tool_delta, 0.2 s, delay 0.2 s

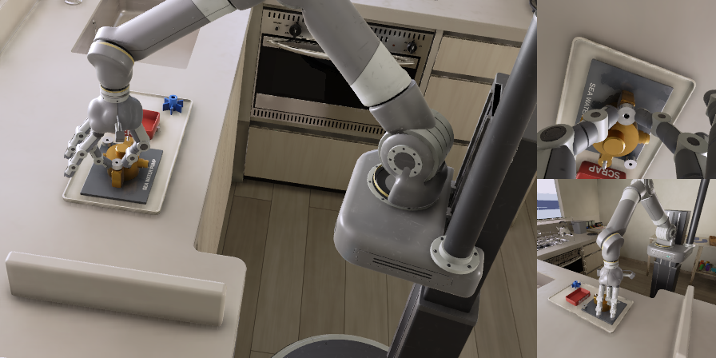R -218 1062 1231, 0 100 0, -98 0 -20, 18, tips 0 -22 175, 30 102 173, 0 19 177, -30 102 173. Camera 1150, 7 66 75, 99 -11 0

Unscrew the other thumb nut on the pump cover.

R500500499500500401485t500527488i500497502m500459478r500495503
